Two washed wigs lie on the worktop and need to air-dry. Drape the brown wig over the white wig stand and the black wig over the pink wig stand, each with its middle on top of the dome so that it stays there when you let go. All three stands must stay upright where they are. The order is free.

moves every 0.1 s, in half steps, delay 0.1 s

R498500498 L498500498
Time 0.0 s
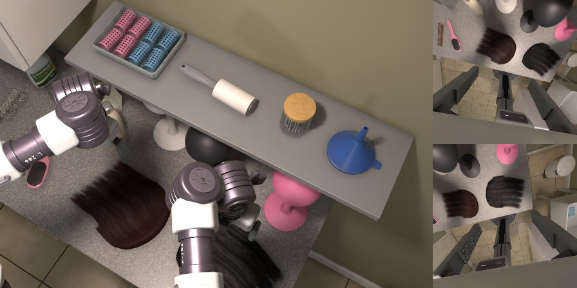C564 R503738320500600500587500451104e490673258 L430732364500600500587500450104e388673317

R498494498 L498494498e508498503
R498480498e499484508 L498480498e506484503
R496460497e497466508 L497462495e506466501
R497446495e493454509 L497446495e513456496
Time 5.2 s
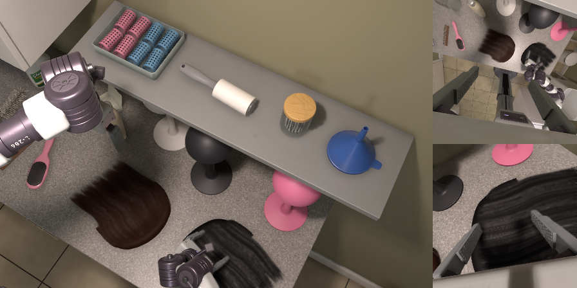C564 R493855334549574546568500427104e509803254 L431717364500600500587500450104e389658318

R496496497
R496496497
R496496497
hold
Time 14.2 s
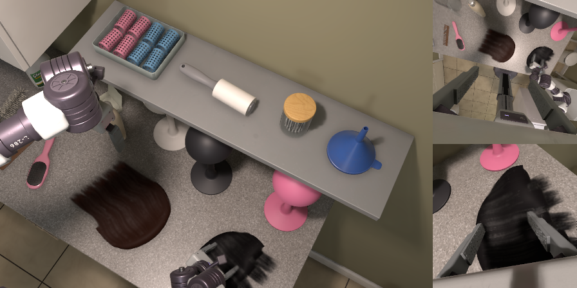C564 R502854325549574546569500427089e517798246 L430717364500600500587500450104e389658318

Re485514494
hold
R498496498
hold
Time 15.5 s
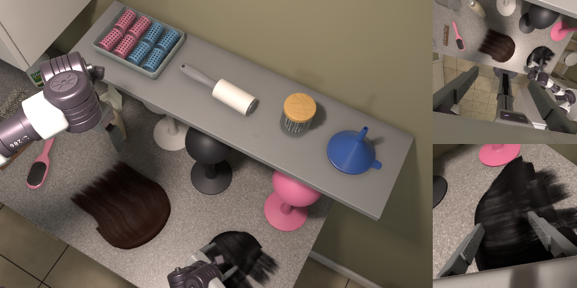C564 R501859326550573546568499427091e520793255 L430717364500600500587500450104e389658318

R500512500499498504490
R498510502501498506490
R497510504501500506490
R498510502501500504490
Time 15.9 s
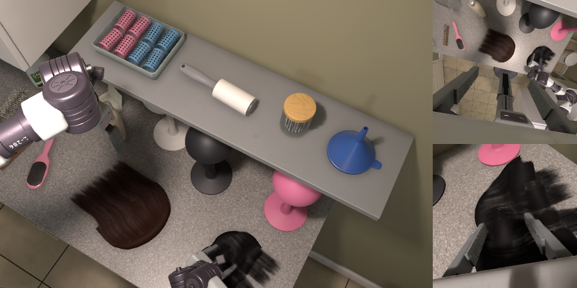C564 R502860326550573546569498427074e521790257 L430717364500600500587500450104e389658318

R496510501499500504490
R498510502499500504490
R496512501499500504490
R498510502501498504490
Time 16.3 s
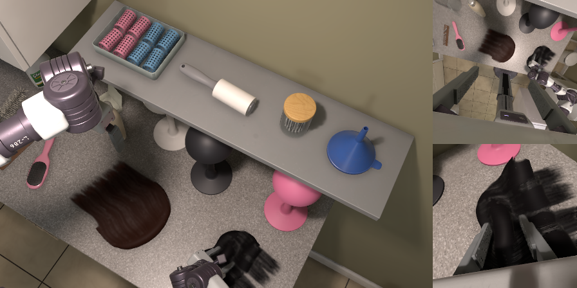C564 R502861327550573546568499427054e521789258 L430717364500600500587500450104e389658318

R496510499499498504490
R498508500499500504490
R496508497499500504490
R497506495500500502490
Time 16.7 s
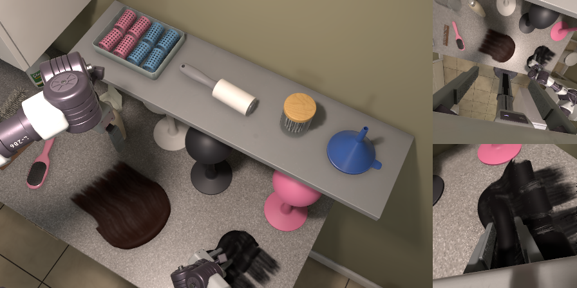C564 R503862328550573546568499427035e522788260 L430717364500600500587500450104e389658318

R497506495500500502490
R495504495500500502490
R496504497500500502490
R496504497498500502490
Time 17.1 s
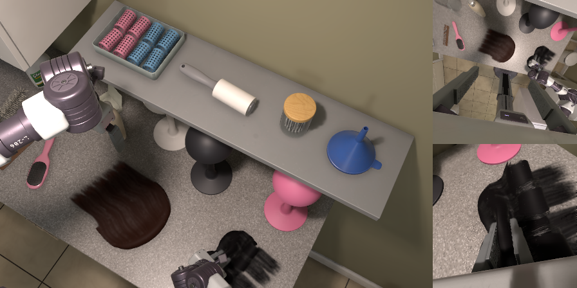C564 R503862328549573546568500427021e522787260 L430717364500600500587500450104e389658318

R496504497498500502490
R496502497498500502491
R496502497500498500491
hold
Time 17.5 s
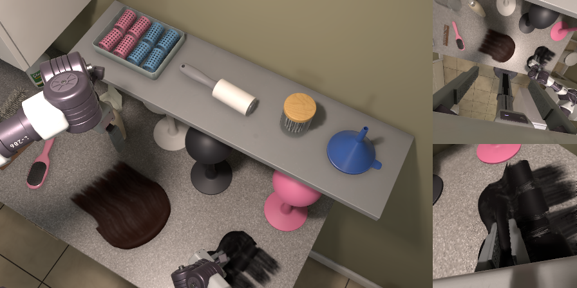C564 R503862328549574546568500427017e522787259 L430717364500600500587500450104e389658318

hold
hold
hold
hold
R494480497498500502500
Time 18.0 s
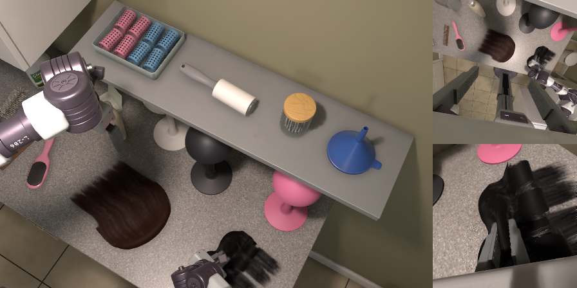C564 R503862328549574547569500427017e522786260 L430717364500600500587500450104e389658318

R494456497
R498436498e463580415
R505426497e449582413
R511414494502500498500e430584414
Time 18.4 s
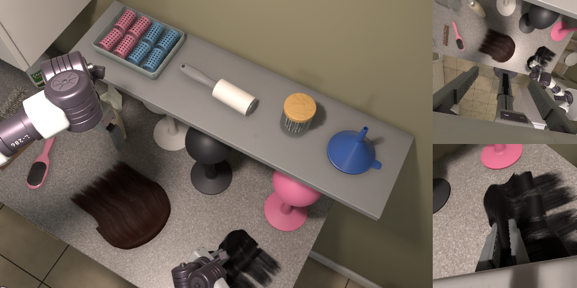C564 R502855328548575545569500427017e519796251 L431717364500600500587500450104e389658318

R517402493e418578428
R526392492e397576447
R528384490e383568482
R534376489501500494500e382554516
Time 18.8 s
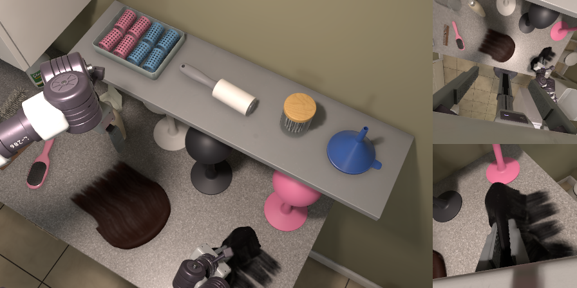C564 R506838327547575546569501428016e502812235 L431717363500600500587500450104e389658318

R539378486499500492500
R545382483498498488500
R554390480495494483500
R562398477492490476500
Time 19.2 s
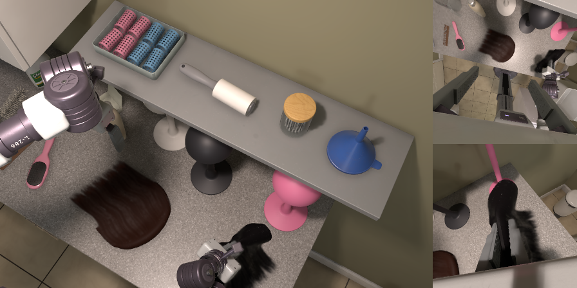C564 R513816325549573547570498429016e481820241 L430717364500600500587500450104e389658318

R572404477491486470500
R579408476489482466500
R581410476488480462500
R581410476488480462500
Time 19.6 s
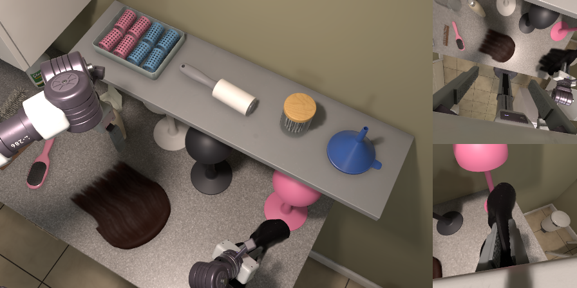C564 R526799322557567548575481437016e483818248 L431717364500600500587500450104e389658318

R578412478488480462500
R566424482491484468500
R538452488495490479500
R513478492
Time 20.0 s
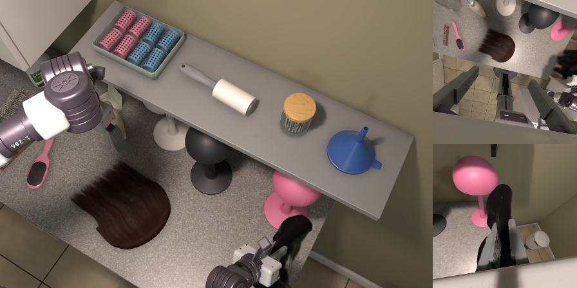C564 R540784318564557551576461448016e490814252 L431717364500600500587500450104e389658318

R499494496499500496500
hold
hold
hold
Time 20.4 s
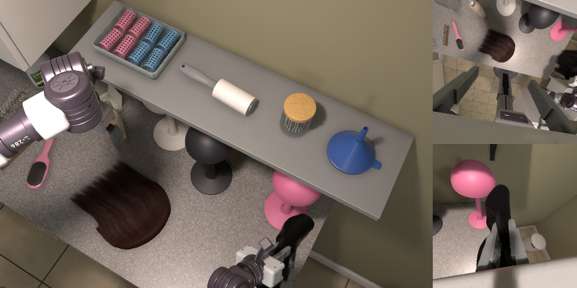C564 R541783318566556551575459449016e492814251 L431717364500600500587500450104e389658318

hold
hold
hold
hold
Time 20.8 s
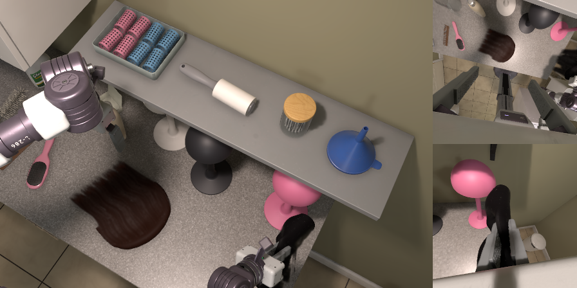C564 R541783318565556551575459449016e492814252 L431717364500600500587500450104e389658318

hold
hold
hold
hold
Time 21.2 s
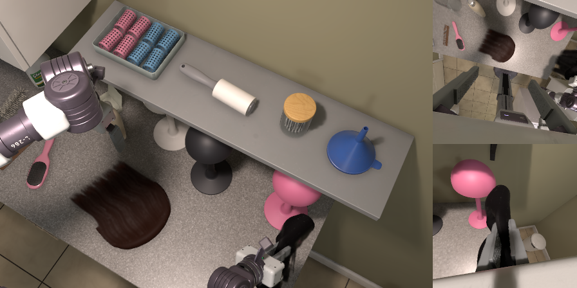C564 R541783318565556551575459449016e492814251 L431717364500600500587500450104e389658318

hold
hold
hold
hold
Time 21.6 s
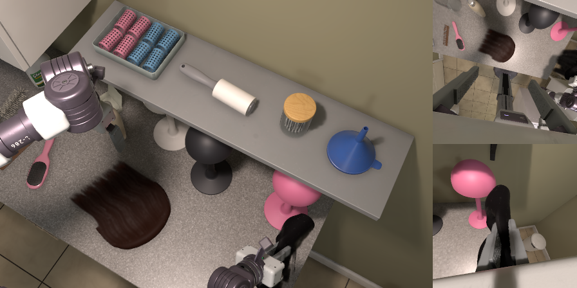C564 R541783318565556551575459449016e492814252 L431717364500600500587500450104e389658318

hold
hold
hold
hold
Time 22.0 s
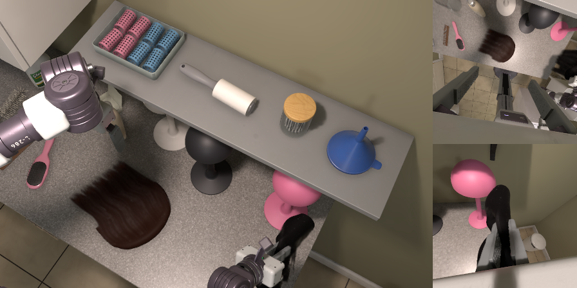C564 R541783318565556551575459449016e492814252 L431717364500600500587500450104e389658318

hold
hold
hold
hold
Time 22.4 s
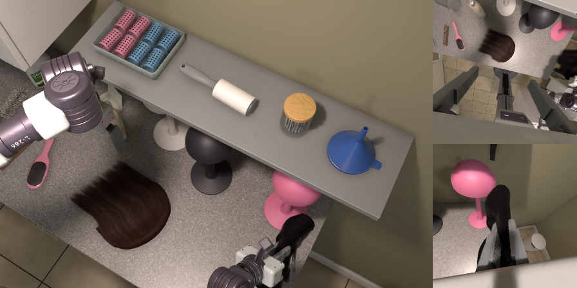C564 R541783318565556551575459449016e492814252 L431717364500600500587500450104e389658318

hold
hold
hold
hold
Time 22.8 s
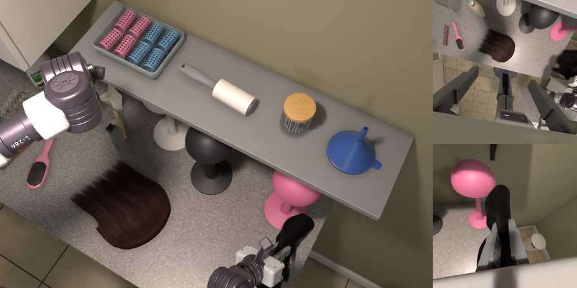C564 R541783318565556551575459449016e492814251 L431717364500600500587500450104e389658318

hold
hold
hold
hold
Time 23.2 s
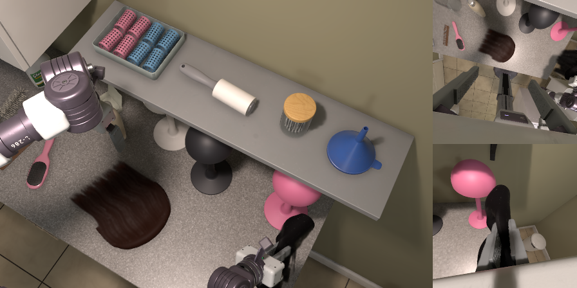C564 R541783318565556551575459449016e492814252 L431717364500600500587500450104e389658318

hold
hold
R510486502495496483500
R523476506491494468500
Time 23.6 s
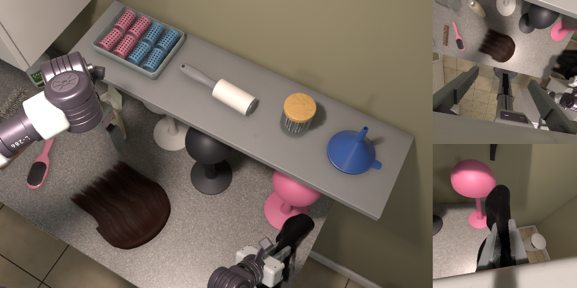C564 R541783318565556551575459449016e492814252 L431717364500600500587500450104e389658318

R531468507488490460500
R533468507488490460500
R531468507488490460500
R529466507488490460500
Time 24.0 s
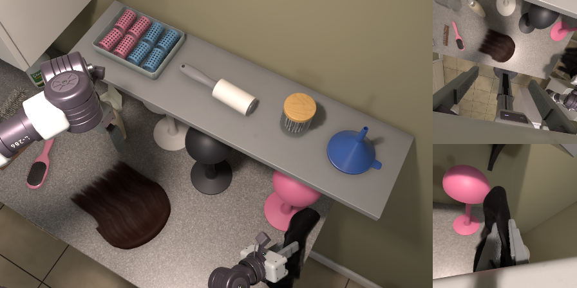C564 R547778320575542551565437456015e503810244 L431717364500600500587500450104e389658318

R527466508488490462500
R525466510486490461500
R527466510486492459500
R525466510486490459500
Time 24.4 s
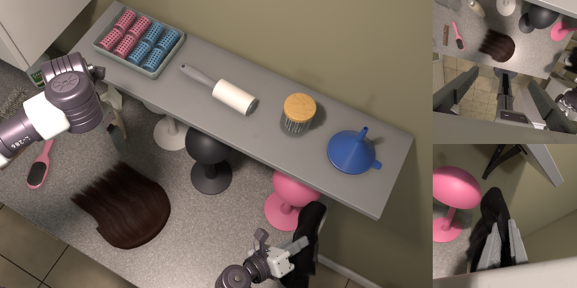C564 R553772322581526553548419466015e521797236 L431717364500600500587500450104e389658318

R525468508488492462500
R521470507486494461500e558396519
R513468508488500460500e539416533
R504464511488502460500e529428535
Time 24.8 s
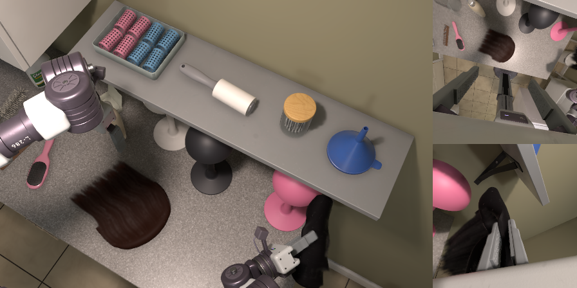C564 R558767324583509555527407475015e536776236 L431717364500600500587500450104e389658318

R498466514488504460500e519438535
R498466514488504460500e516440537
R496466512488504458500e512444536
R496466512490504458500e509446536
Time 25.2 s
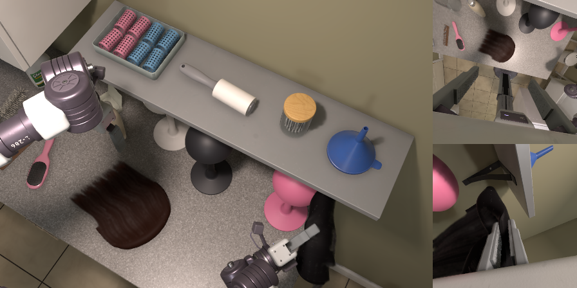C564 R559761326584491553502402481014e541763241 L431717364500600500587500450104e388658318

R492472511491504464500e509442534
R493478509494502473500e509432530
R488484510495502479500e505414531
R493484507495502481500e503392535
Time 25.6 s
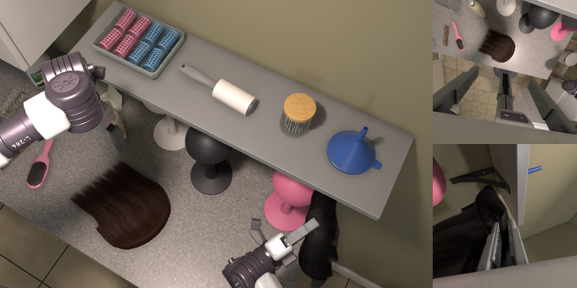C564 R559757329582477553481403486014e543752246 L431717364500600500587500450104e389658318

R491486509493502481500e495380546
R495484503493502479500e483372554
R495486505491502478500e469376566
R501480504491504478500e459380570
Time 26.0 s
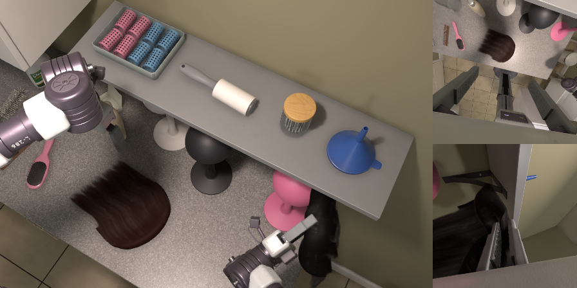C564 R558754330579468553469406489014e543731254 L431717364500600500587500450104e389658318

R502482500495504483500e465420553
Re479462529
hold
hold
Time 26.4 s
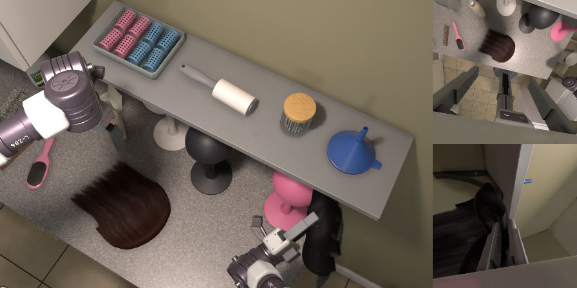C564 R559752331577463552461408492014e537715262 L431717364500600500587500450104e389658318

R498498498498500498500
R496498499
hold
hold
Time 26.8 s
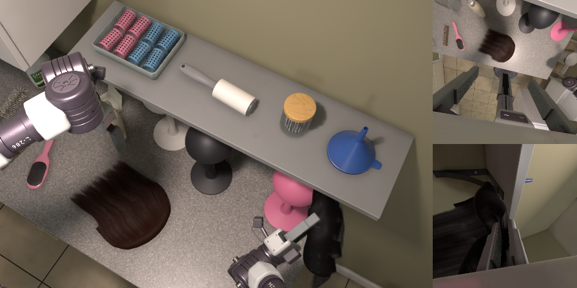C564 R559752330577463553461408493014e537715263 L431717364500600500587500450104e389658317

hold
hold
hold
hold
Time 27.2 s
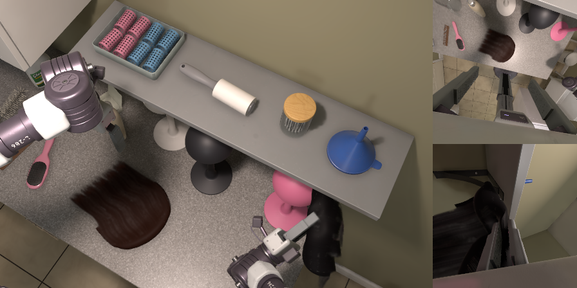C564 R559752331577463553461408493014e537715263 L431717364500600500587500450104e389658317

hold
hold
hold
hold
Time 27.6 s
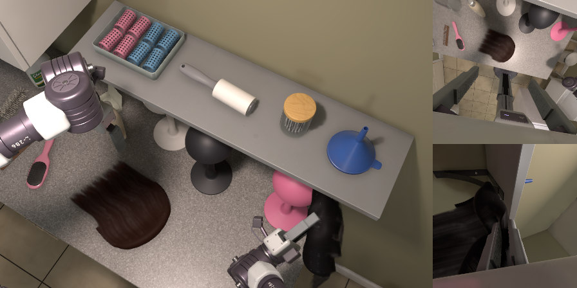C564 R559752330577463553461408493014e537715263 L431717364500600500587500450104e389658317

hold
hold
hold
hold
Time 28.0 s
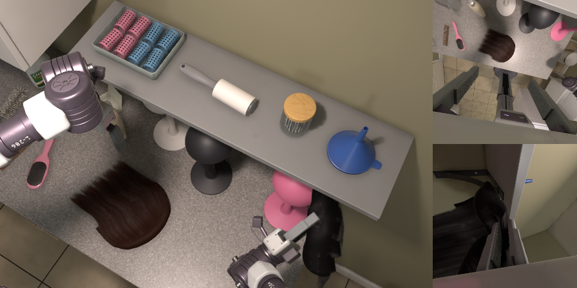C564 R559752331577463553461408493014e537715263 L431717364500600500587500450104e389658317

hold
hold
hold
hold
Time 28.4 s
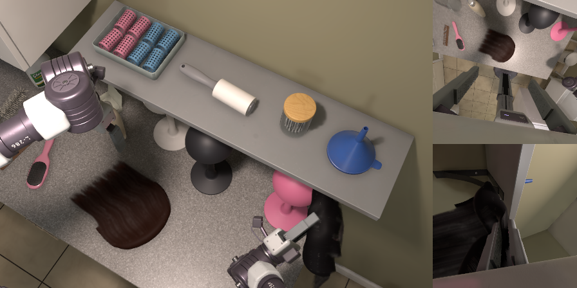C564 R559752330577463553461408493014e537715263 L431717364500600500587500450104e389658317

hold
hold
hold
hold
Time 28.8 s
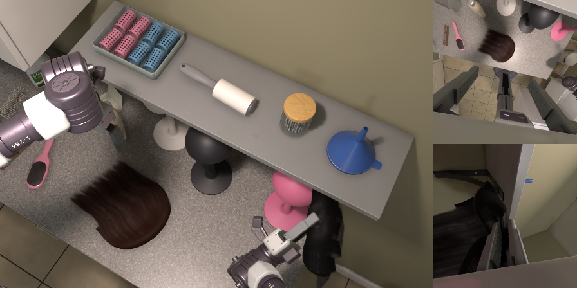C564 R559752330577463553461408493014e537715263 L431717364500600500587500450104e389658317

hold
hold
hold
hold
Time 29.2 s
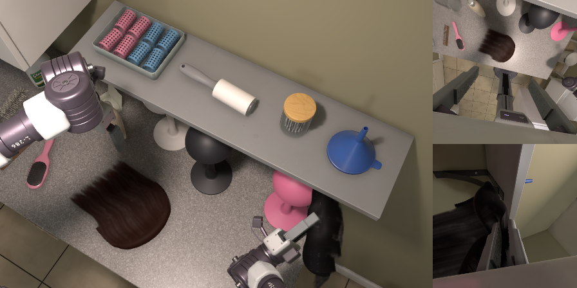C564 R559752330577463553461408493014e537715263 L431717364500600500587500450104e389658317

hold
hold
hold
hold
hold
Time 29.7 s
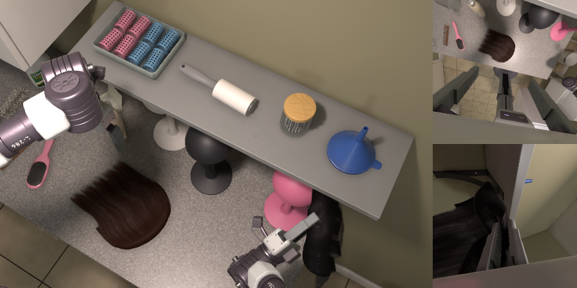C564 R559752330577463553461408493014e537715263 L431717364500600500587500450104e389658317

hold
hold
L494504497
Re498504502 L494508497e507512505
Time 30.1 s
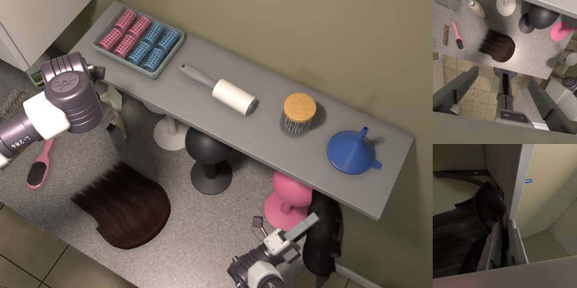C564 R559752330577463553461408493014e537715263 L431717364500600500587500450104e389658317

R494494499e498506498 L494516497e510520504
Re499508494 L494522499e512528500
R496494497e500510490 L496526497e510532502
Re500512488 L496532497e510536502
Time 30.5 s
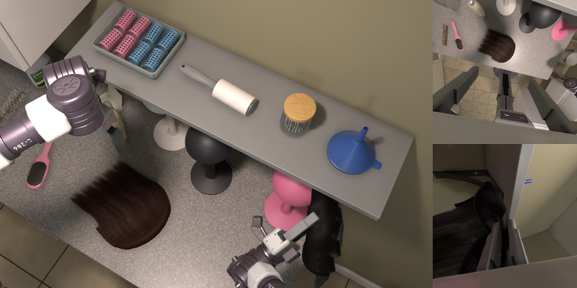C564 R559752331577463553461408493014e537716261 L431721364500600500587500450104e388660318

Re498516486 L496538497e510542504
Re499518484 L494542497e510548504
Re499520482 L494546499e508550503
Re497522479 L494548499e508552503
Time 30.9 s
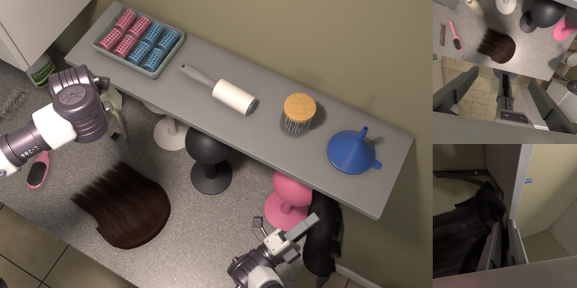C564 R559752330577463553461408493014e537718258 L431727364500600500587500450104e388667318

Re497522481 L494548497e508552503
Re497522481 L494548497e508552503
Re497524479 L494550497e508552503
Re497528479 L496548497e510552502
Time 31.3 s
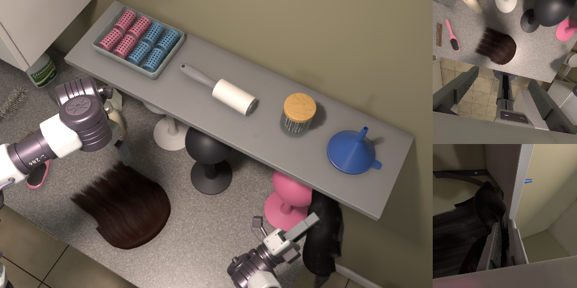C564 R559752330577463553461408493014e537723253 L431736364500600500587500450104e388676318

Re497528481 L496546497e512550500
Re497526483 L496542497e510548500
Re496522487 L494538499e510542502
R494496499e498520489 L494532497e508536503
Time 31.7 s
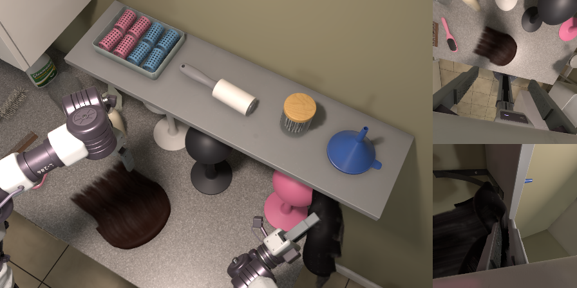C564 R559752330577463552461408493014e537728247 L431746364500600500587500450104e389685318

Re497518493 L494526497e508530503
R494498499e496514497 L496522497e508524503
Re496508501 L496514499e508518503
L496508499e508512503
